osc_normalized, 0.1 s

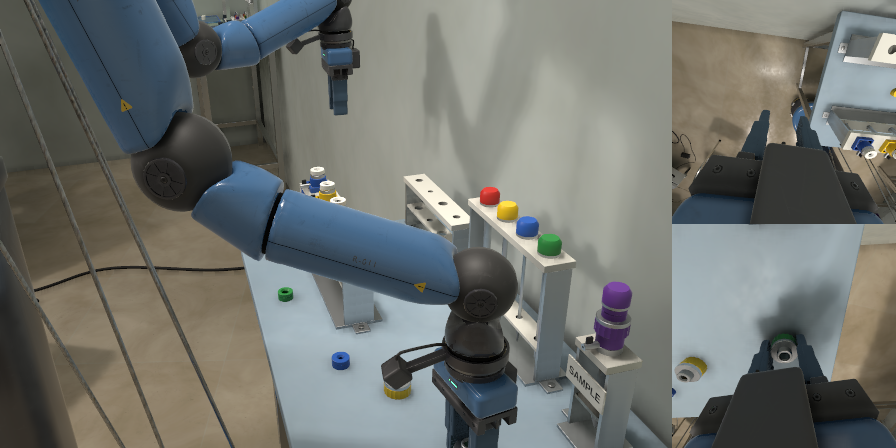R 454 -371 21, 0 0 -100, 14 -99 0, 35. L 506 411 225, 0 0 -100, -7 -100 1, 40. Base. Camera 191 -887 584, 20 88 -43, 97 -24 -4

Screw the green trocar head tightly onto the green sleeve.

[0.002, 0.024, 0.109, 0.000, 0.000, 0.183, 0.99, 0.000, 0.000, 0.000, 0.000, 0.000, 0.000, 0.15, 0.000, 0.000, 0.000]
